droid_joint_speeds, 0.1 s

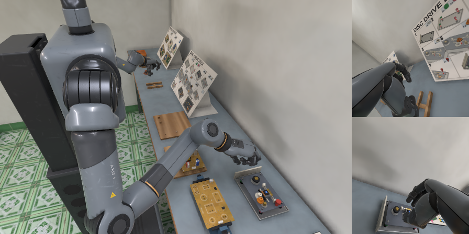R joints -8 35 -27 124 -19 -67 67, 510 -248 156, 30 -2 -96, 88 -37 28, 24, tips 17 26 124, 25 67 124, 6 67 125, -13 40 67. L joints -55 68 12 111 -12 -36 97, 359 620 150, 20 28 -94, -74 -59 -33, 20, tips 17 -21 108, 26 -71 109, 6 -44 74, -13 -40 66. Torso joints 770. Base. Camera 132 -643 714, 23 77 -60, 96 -29 0

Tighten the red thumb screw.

[-0.03, -0.01, -0.05, 0.06, -0.05, 0.00, -0.01, 0.75, 0.000, 0.000, 0.000, 0.000, 0.000, 0.000, 0.000, 0.000, 0.000, 0.000, 0.000, 0.000, 0.01, 0.01, -0.01, 0.00, 0.01, -0.01, 0.00, 0.79, 0.000, 0.000, 0.000, 0.000, 0.000, 0.000, 0.000, 0.000, 0.000, 0.000, 0.000, 0.000, 0.000, 0.000, 0.000, 0.00]
